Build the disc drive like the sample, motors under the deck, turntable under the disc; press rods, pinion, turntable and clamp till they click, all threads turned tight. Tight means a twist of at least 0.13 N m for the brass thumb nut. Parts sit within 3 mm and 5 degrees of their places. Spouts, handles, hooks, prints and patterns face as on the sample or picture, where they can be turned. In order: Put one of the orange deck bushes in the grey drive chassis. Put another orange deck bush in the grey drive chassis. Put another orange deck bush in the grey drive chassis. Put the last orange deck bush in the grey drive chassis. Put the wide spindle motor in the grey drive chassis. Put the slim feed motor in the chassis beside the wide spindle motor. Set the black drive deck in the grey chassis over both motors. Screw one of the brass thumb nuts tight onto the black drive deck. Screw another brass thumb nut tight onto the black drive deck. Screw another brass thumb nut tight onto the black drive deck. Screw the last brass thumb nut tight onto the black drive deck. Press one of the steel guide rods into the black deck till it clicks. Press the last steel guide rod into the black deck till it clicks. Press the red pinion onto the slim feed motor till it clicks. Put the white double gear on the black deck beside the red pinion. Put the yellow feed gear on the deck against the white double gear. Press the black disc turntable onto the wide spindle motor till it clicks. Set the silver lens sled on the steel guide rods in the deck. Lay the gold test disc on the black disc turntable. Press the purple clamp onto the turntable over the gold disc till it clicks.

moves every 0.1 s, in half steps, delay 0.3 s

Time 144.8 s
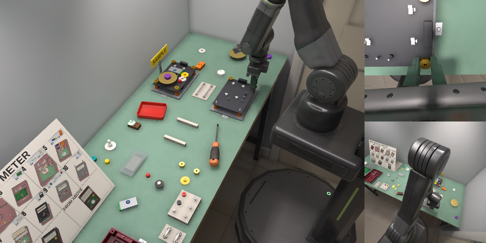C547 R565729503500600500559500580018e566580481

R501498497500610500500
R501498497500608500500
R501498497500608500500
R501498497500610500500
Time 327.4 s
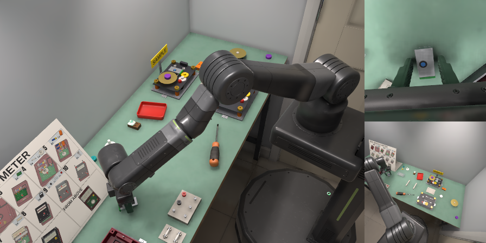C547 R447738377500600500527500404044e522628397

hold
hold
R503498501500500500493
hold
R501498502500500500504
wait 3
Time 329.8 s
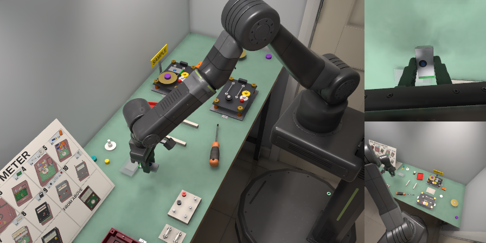C547 R469719404500600499451499413029e538596415

R571498586500594500500
R572498588500592500500
R572498588500592500500
R572500588502592499500
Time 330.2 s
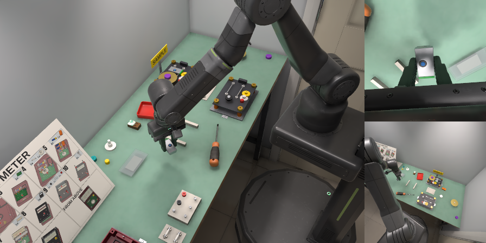C547 R484719423500600500406500466029e545588425

R572500588501592497500
R572498588499594498500
R571498586500594500500
R571498586502592499500
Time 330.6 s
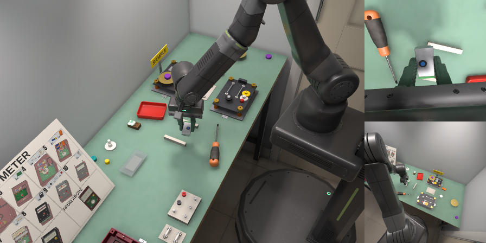C547 R500719442500600500406500535029e550582435

R572498588502592499500
R572498588500592500500
R572500588500590500500
R572500588502584499500
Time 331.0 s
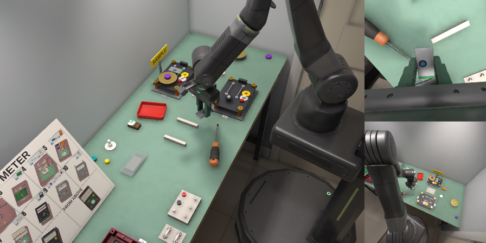C547 R515719461500600500452500588029e556578446

R571500586502574499500
R568502583502560499500
R566504579502548499500
R553508566502532499500
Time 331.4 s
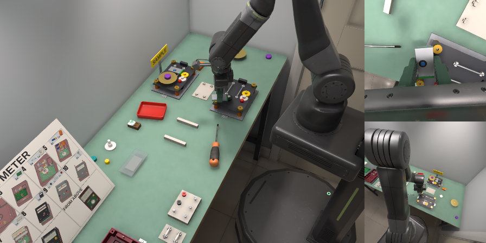C547 R531719480500600500516501599029e562576457

R538514548500518500500
R521518526
R509518509
R500512500
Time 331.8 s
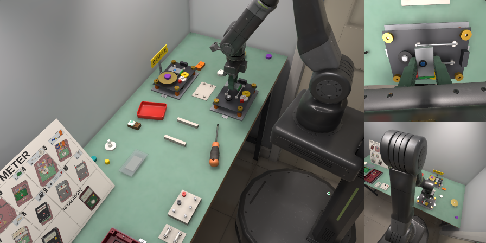C547 R544720496500600500547500588029e565577468

hold
hold
R502498499
hold
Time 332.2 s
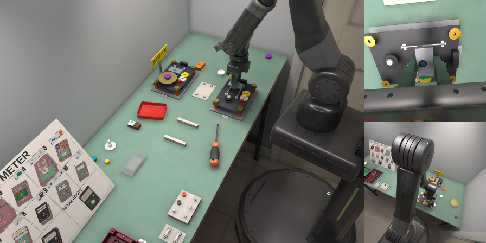C547 R546724498500600500548500588029e562578470

hold
hold
R499500498
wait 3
R502508499
R502516499
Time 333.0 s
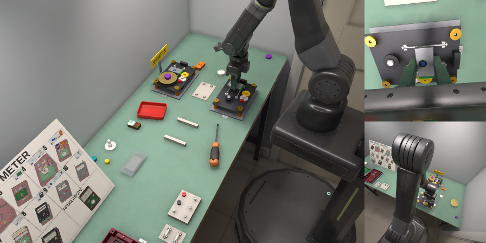C547 R545724498500600500548500588029e562578470

R502516499
R502512499
R502510499
R502508499
hold
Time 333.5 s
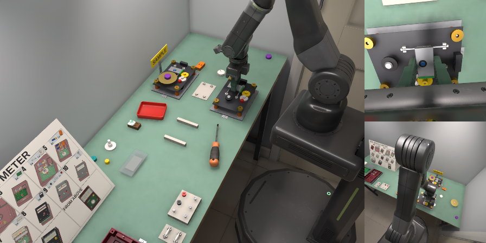C547 R546727498500600500548500588029e559581472

hold
R501500497500500500510
R502500499500500500508
R502500499
